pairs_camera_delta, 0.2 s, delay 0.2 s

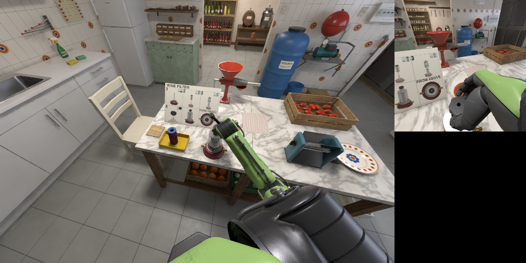R 113 -22 757, -38 27 89, 74 -49 46, 44, tips 15 17 125, 24 76 126, 6 77 125, -10 43 56. Base. Camera 1566, 0 -68 -74

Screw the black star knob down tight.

position x=-3 y=+0 z=+2 rotation rx=-11.6 ry=+3.3 rz=-17.0 grip=+1 thumb thumb_x=+0 thumb_y=+0 thumb_z=+0 index index_x=+0 index_y=+1 index_z=+0 middle middle_x=+0 middle_y=+0 middle_z=+0 ring ring_x=+0 ring_y=-2 ring_z=+8 | base forward=+0 left=+0 turn_left=+0.0
